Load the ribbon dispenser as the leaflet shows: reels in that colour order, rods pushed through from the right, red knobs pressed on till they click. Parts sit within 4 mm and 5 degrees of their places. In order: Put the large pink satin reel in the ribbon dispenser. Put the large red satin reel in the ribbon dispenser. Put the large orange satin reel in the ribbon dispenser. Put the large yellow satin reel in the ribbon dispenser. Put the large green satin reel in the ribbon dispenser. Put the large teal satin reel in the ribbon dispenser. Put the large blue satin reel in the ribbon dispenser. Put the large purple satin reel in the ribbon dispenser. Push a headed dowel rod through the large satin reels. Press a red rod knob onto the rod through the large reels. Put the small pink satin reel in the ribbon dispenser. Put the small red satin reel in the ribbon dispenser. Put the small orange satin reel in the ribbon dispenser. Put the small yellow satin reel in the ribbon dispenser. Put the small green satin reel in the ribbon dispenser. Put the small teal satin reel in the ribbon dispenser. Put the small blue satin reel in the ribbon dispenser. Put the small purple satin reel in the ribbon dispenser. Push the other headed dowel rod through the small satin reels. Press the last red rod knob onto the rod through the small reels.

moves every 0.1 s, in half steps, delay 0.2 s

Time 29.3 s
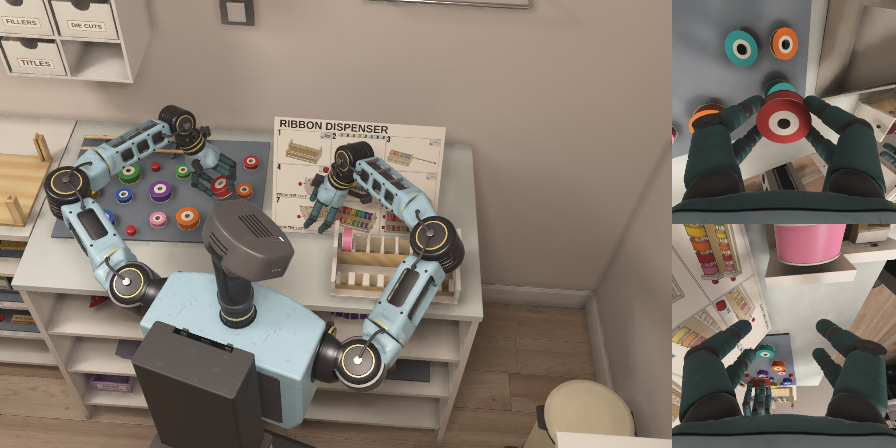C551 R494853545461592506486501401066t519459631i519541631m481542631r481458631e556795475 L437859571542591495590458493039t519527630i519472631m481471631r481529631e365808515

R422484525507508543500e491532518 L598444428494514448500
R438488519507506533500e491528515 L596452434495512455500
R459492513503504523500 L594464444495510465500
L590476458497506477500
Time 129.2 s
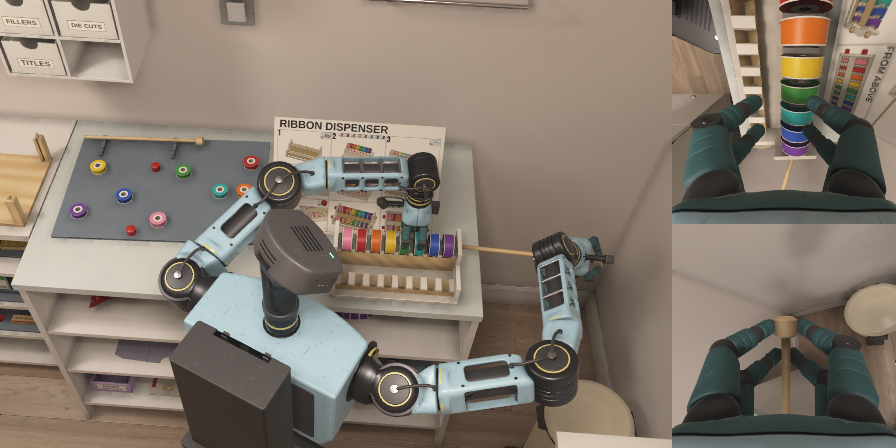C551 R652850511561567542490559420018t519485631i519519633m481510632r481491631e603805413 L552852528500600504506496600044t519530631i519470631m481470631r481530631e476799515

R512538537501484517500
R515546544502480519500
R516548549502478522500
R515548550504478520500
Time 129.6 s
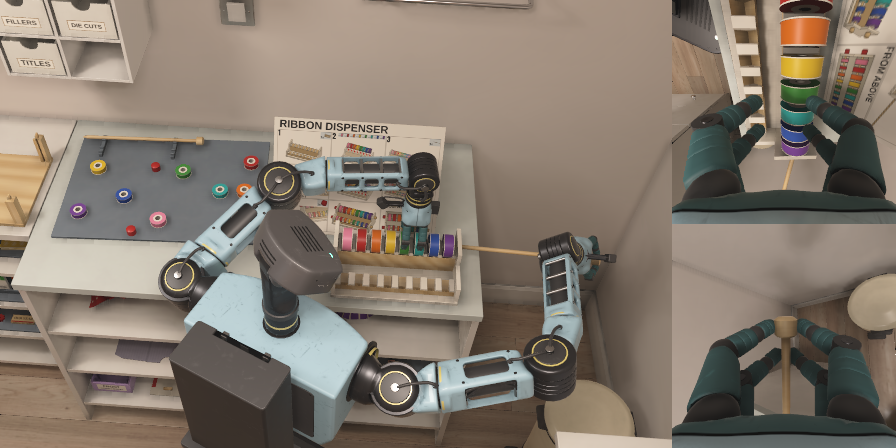C551 R653854515555570545491559420018t519485631i519519633m481510632r481492631e603806416 L552852528500600504506496600044t519530631i519470631m481470631r481530631e476799515

R512546550504478520500
R509544546504480517500
R506538542503482516500
R503526529502488512500
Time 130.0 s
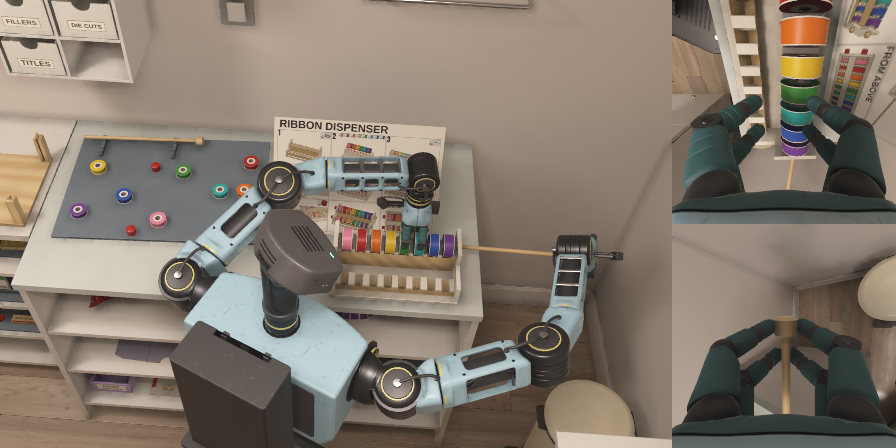C551 R656863523540576552493558419018t519485631i519519633m481510632r481492631e602810425 L552852528500600504506496600044t519530631i519470631m481470631r481530631e476799515

hold
hold
hold
hold
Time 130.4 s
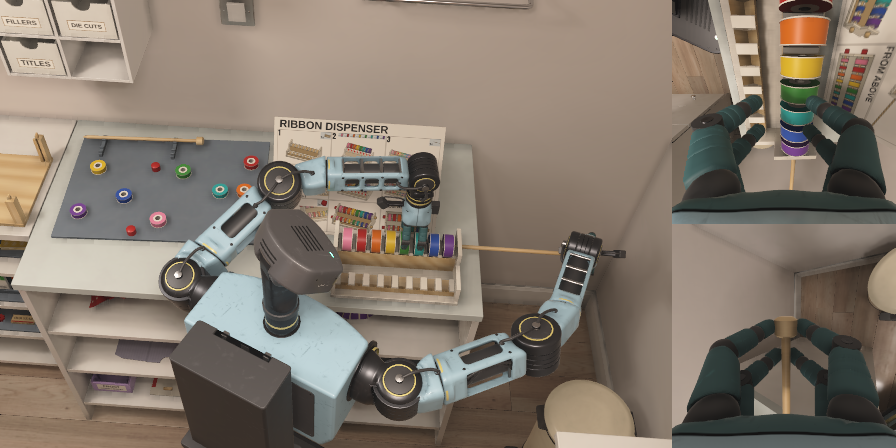C551 R657867528531578554495558419018t519485631i519519633m481510632r481492631e600814432 L552852528500600504506496600044t519530631i519470631m481470631r481530631e476799515

hold
R490498498 L481502502t500506500i500494500m500494500r500506500
R483498498 L462504508499500498500t500508500i500492500m500492500r500508500
R469498500 L435506515r500507500
R457496501 L411510521497500500500
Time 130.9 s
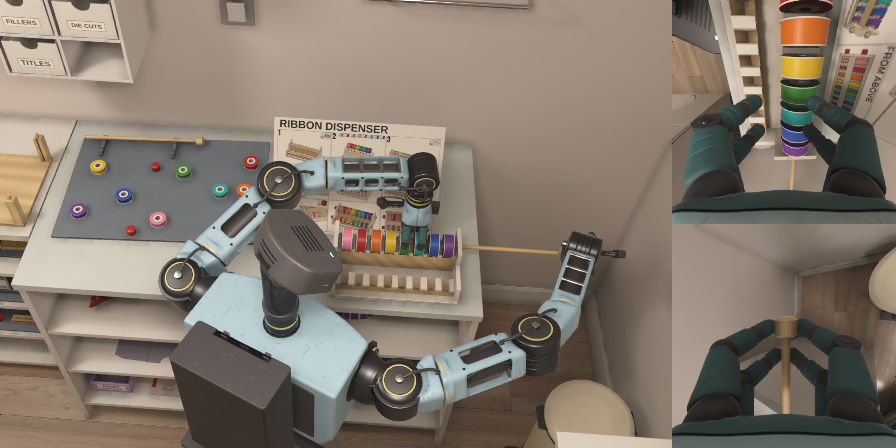C551 R657867528531578555495559419018t519485631i519519633m481510632r481492631e600814432 L552852528500600504506496600046t519531631i519469631m481469631r481531631e475799515

R443496503 L394512525496500501500
R432498502 L388514527
R423498504 L385514527496500501500
R419498502e500478482 L389516526496500501500
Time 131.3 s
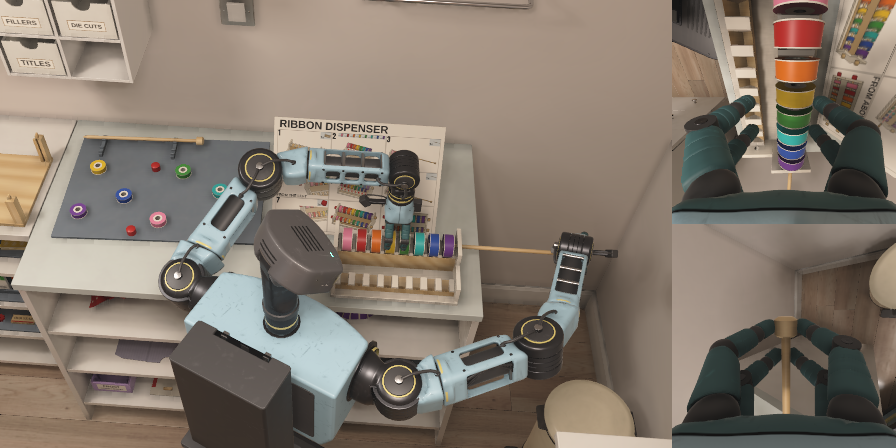C551 R651867529531578554495559419018t519485631i519519633m481510632r481492631e601813430 L541854531501600503506497600059t519538631i519462631m481462631r481538631e463797523

R416496504 L407524522
R414498503 L430532516
R414498503 L456542510
R416498504 L477548503
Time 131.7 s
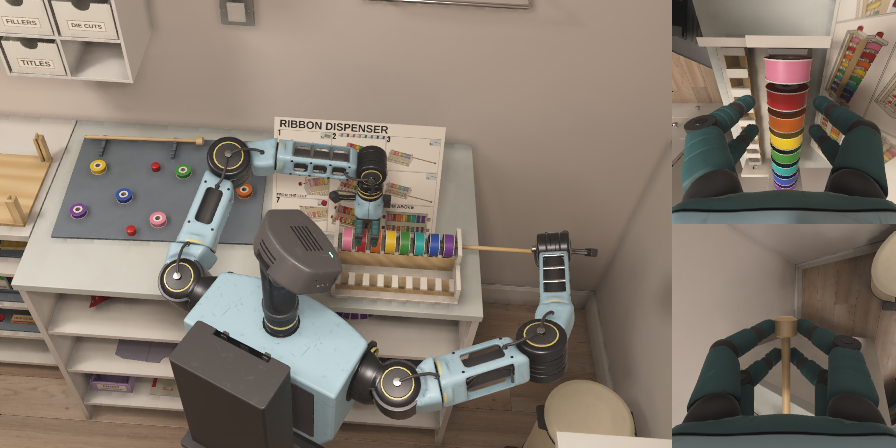C551 R640867529532577555495559419018t519485631i519519633m481510632r481492631e602810426 L524856535501600501506499600059t519538631i519462631m481462631r481538631e447797530

R416500504 L488546502498500501500
R416498504 L494538499
R414498503 L497524500
R414498503 L497514500
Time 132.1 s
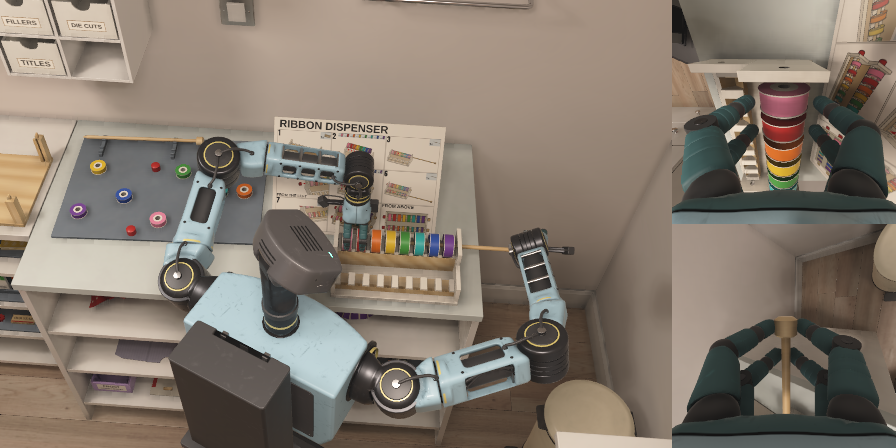C551 R628867530532578555495559419018t519485631i519519633m481510632r481492631e601807425 L519862536500600500506499600059t519538631i519462631m481462631r481538631e443800531

R414498503e493484516
R419498505 L497500500
R429498504
R443498503
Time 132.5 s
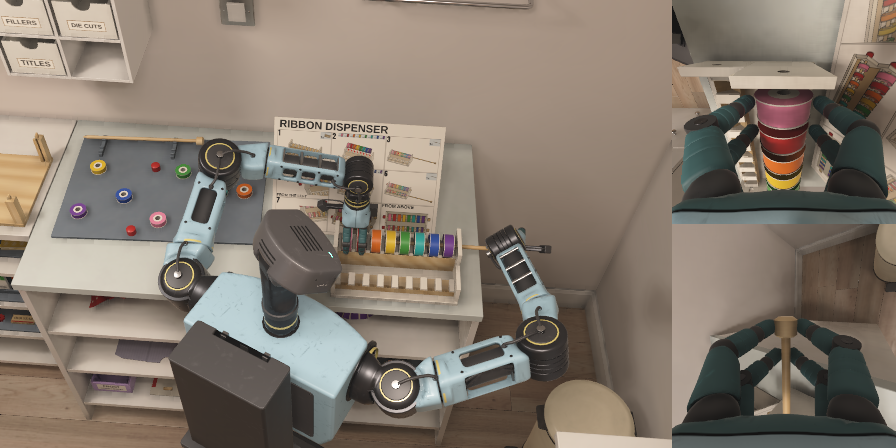C551 R614867531532578555495559419018t519485631i519519633m481510632r481492631e601806426 L519866536500600500506500600059t519538631i519462631m481462631r481538631e443801532

R462498500
hold
hold
hold
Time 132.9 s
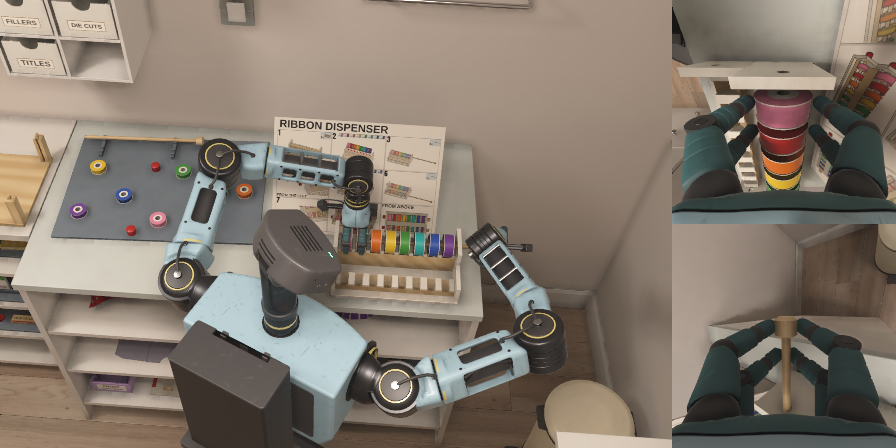C551 R604867531531578555495559419018t519485631i519519633m481510632r481492631e600804428 L519866537500600500506500600059t519538631i519462631m481462631r481538631e443801532

R497498500
hold
Rt500500501i500497498
Rt500500501i500499500m500499500
Rt500499500i500501500m500501500r500499500
